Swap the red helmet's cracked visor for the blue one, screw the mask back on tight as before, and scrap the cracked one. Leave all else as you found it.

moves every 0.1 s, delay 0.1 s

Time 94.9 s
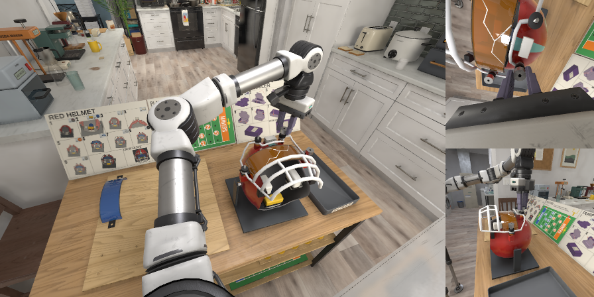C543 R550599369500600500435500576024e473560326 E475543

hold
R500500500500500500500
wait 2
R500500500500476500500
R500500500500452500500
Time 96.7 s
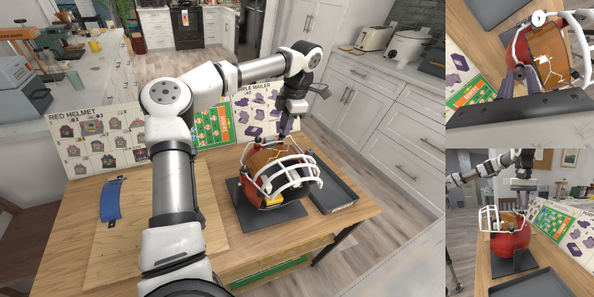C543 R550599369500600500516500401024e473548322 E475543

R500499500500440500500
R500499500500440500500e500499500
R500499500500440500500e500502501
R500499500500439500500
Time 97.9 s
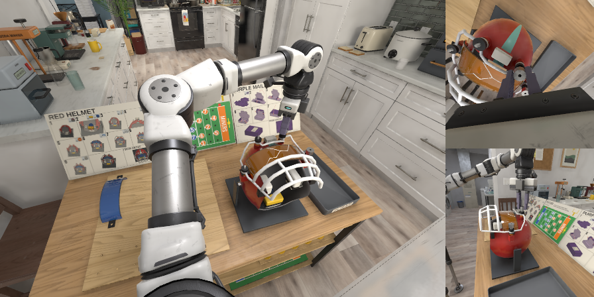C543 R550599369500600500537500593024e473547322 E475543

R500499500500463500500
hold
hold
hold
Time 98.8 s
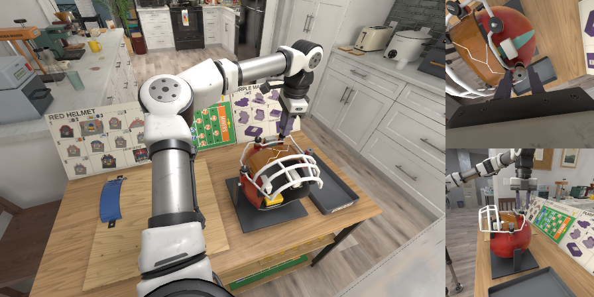C543 R550599369500600500507500600032e473548322 E475543

R499500500500560500500e499514505
R499500500500560500500
R500500500500560500500
R501500500500560500500
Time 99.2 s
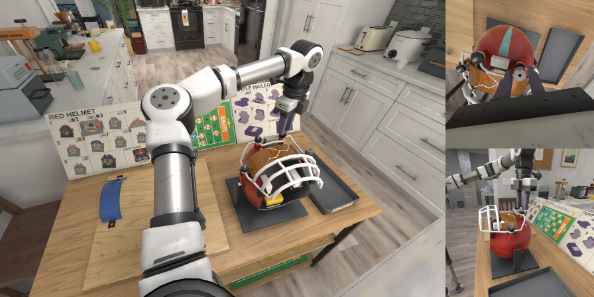C543 R550599369500600500580500560032e473553324 E475543

R500501500500561500500
R500500500500561500500
R500500500500560500500
R500500500500560500500
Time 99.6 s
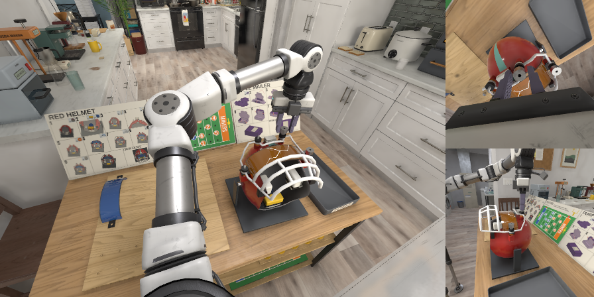C543 R550599369500600500598500478032e473556325 E475543

R500500500500560500500
R500501500500560500500
R500500500500561500500e500499500
R500500500500561500500
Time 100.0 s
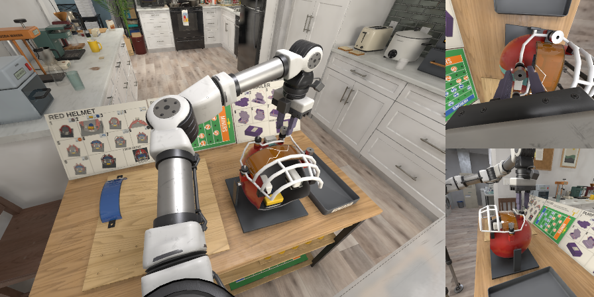C543 R550599369500600500547500412032e473559326 E475543

R500499500500560500500
R500500499500560500500
R500500500500560500500e500500500
R500501500500560500500e500493498
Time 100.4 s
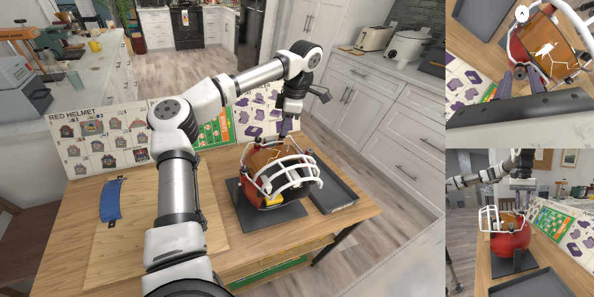C543 R550599369500600500463500407032e473560326 E475543

R500500500500560500500
R500500500500561500500
R500500500500561500500
R500500500500560500500e500499500
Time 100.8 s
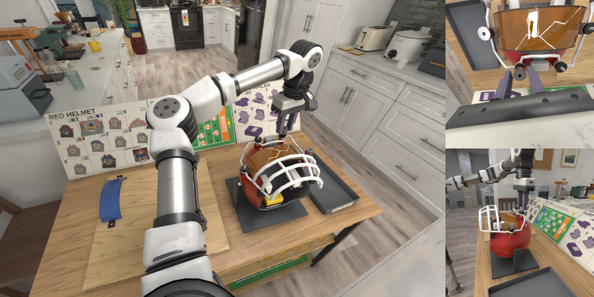C543 R550599369500600500405500468032e473559326 E475543

R500500500500560500468e499493498
R500500500500560500500
R500500500500556500500
R500500500500537500500
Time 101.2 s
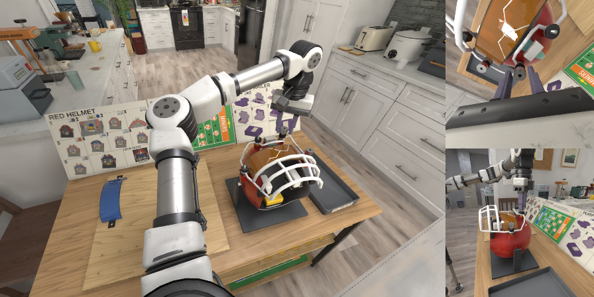C543 R550599369501600500414501551032e473559326 E475543

hold
hold
hold
hold
hold
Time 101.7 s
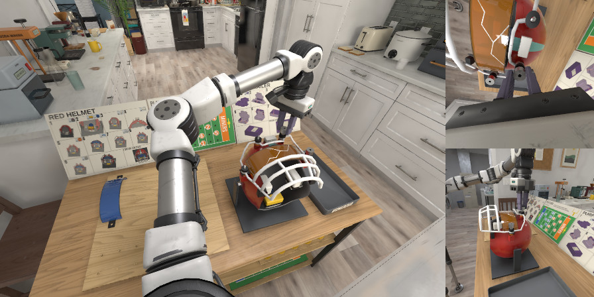C543 R550599369500600500435500576024e473560326 E475543

R500500500500476500500
R500500500500452500500
R500500500500441500500
R500500500500440500500
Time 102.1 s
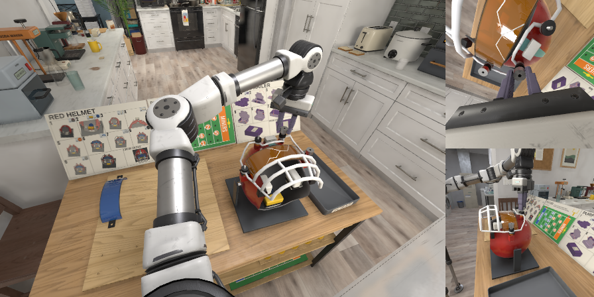C543 R550599369500600500409501541024e473559326 E475543

R500500500500440500500
R500499500500439500500
R500499500500439500500
R500499500500440500500
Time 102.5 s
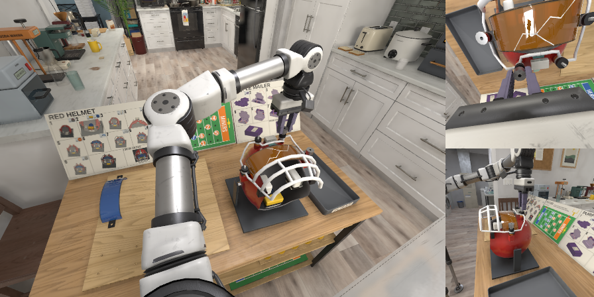C543 R550599369500600500410500457024e473555325 E475543

R500499500500440500500
R500499500500440500500
R500499500500440500500
R500499500500440500500
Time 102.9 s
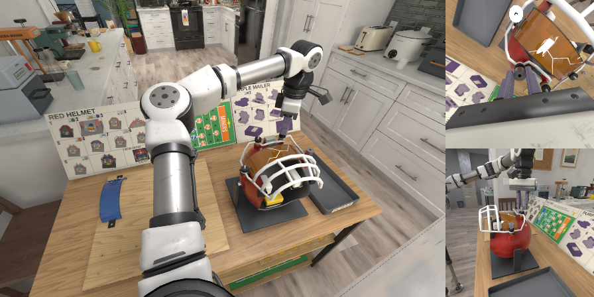C543 R550599369500600500473500404024e473551323 E475543

R500499500500439500500
R500499500500439500500e501497499
R500499500500440500500
R500499500500440500500e501501501
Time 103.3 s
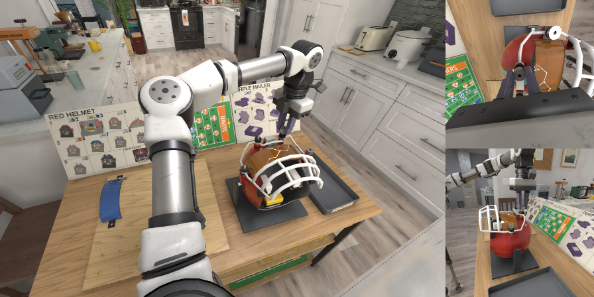C543 R550599369500600500565500424024e473548322 E475543

R500499500500439500500e500502501
R500499500500439500500
R500499500500440500500e500500500
R500499500500440500500e500502501
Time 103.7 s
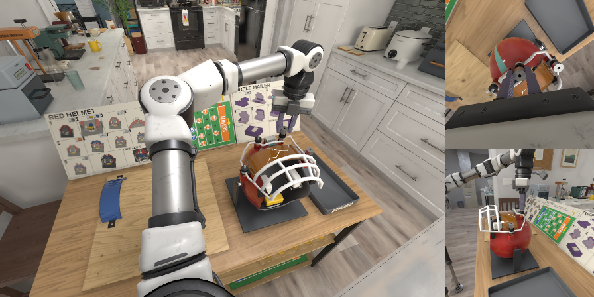C543 R550599369500600500599500489024e473548322 E475543

R500499500500440500500
R500499500500439500500e500500500
R500499500500439500500
R501499500500440500510e500496498
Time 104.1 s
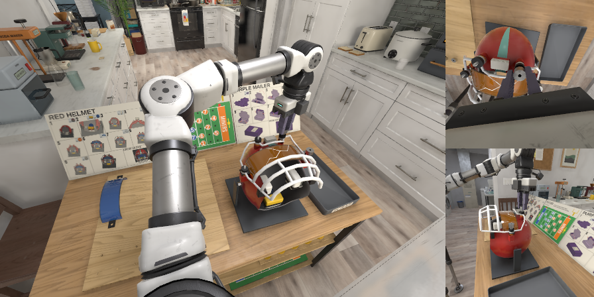C543 R550599369500600500573500569024e473548322 E475543

R501499500501440500508e500500500
R501499500500443500500e500503501
R500499500500463500500
R500499500
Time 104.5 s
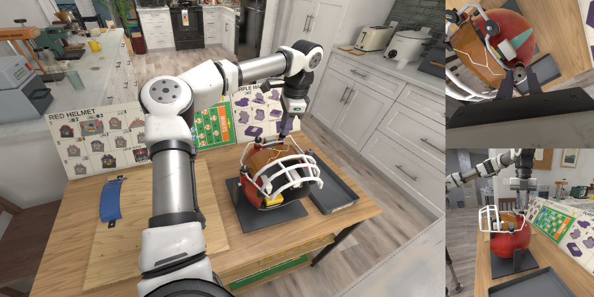C543 R550599369500600500500500600032e474548322 E475543

hold
hold
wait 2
R500500500500524500500
R500500500500548500500
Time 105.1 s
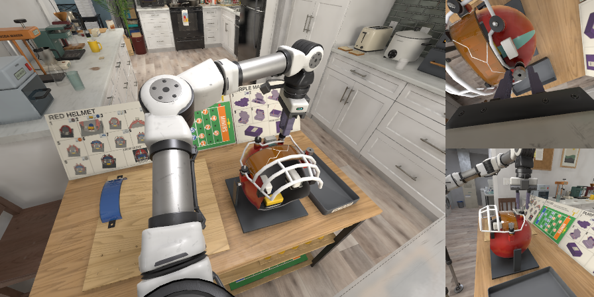C543 R550599369500600500495500600032e474547322 E475543

R500501500500559500500
R500500500500560500500
R500500500500560500500
R500500500500560500500
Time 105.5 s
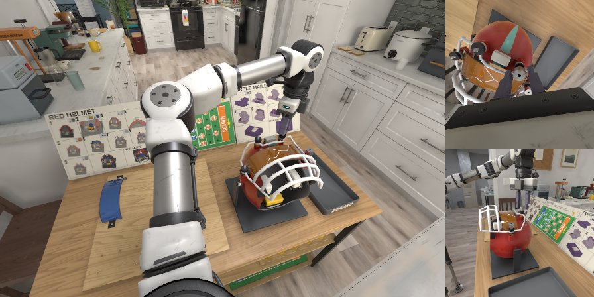C543 R550599369500600500573500569032e473552324 E475543

R500501500500560500500
R500501500500561500500e500513504
R500500500500561500500
R500500500500560500500
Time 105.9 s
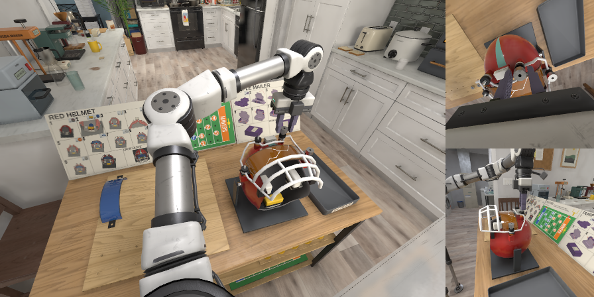C543 R550599369500600500600500500032e473555325 E475543

R500500500500560500500
R500500499500560500500
R500500500500560500500
R500500500500560500500e500496499
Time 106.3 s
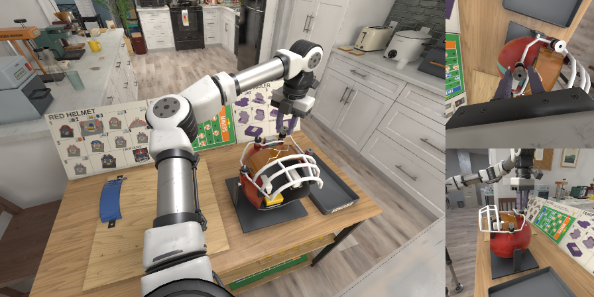C543 R550599369500600500565500424032e473559326 E475543

R500500500500561500500
R500500500500561500500
R500500500500560500500
R500500500500560500500e501502501
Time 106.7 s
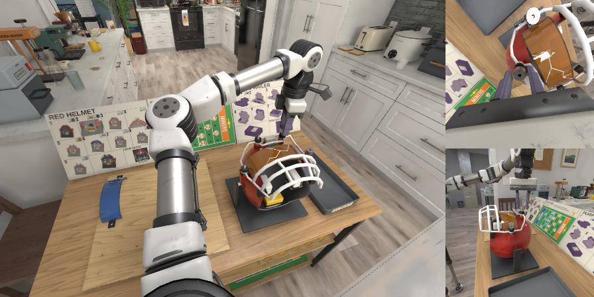C543 R550599369500600500473500404032e473560326 E475543

R500500500500560501500e501494499
R500500500500560501500
R501500500500561500500
R500501500499561500500
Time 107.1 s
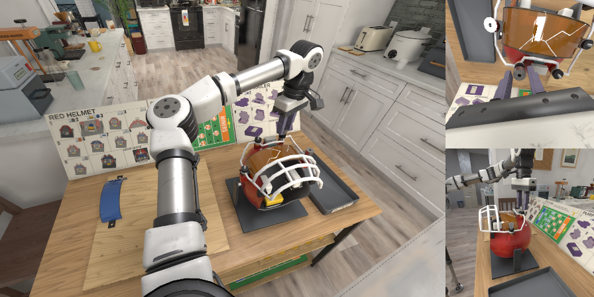C543 R550599369500600500415500448032e473559326 E475543

R500500500500560500500e500496499
R500500500500560500468e500492498
R500499500500560500500
R500500500500556500500
